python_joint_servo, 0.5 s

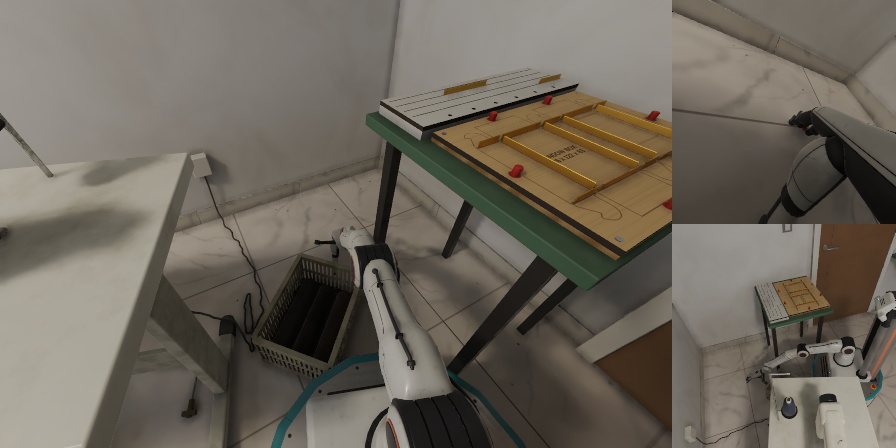R joints 0 94 40 -7 12 12, 864 27 27, -2 10 -99, 99 -16 -4, 136, tips 24 -45 162, 33 175 164, 6 190 166, -21 178 161, -44 141 149. Torso joints 21. Base. Head -8 45. Camera 23 145 1090, 70 -10 -71, -14 -99 0
arm.servo_j([-0.001, 1.644, 0.690, -0.130, 0.218, 0.215])
arm.gripper.move(0.136)
arm.move_thumb(0.024, -0.045, 0.162)
arm.move_index(0.033, 0.175, 0.164)
arm.move_middle(0.006, 0.190, 0.166)
arm.move_ring(-0.021, 0.178, 0.161)
arm.move_little(-0.044, 0.141, 0.149)
torso.move(0.021)
base.move(0.000, 0.000, 0.000)
head.move(-0.141, 0.786)

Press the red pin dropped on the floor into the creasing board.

arm.servo_j([0.000, 1.605, 0.753, -0.114, 0.225, 0.196])
arm.move_thumb(0.024, -0.045, 0.161)
arm.move_middle(0.006, 0.190, 0.167)
arm.move_little(-0.046, 0.146, 0.147)
head.move(-0.143, 0.786)
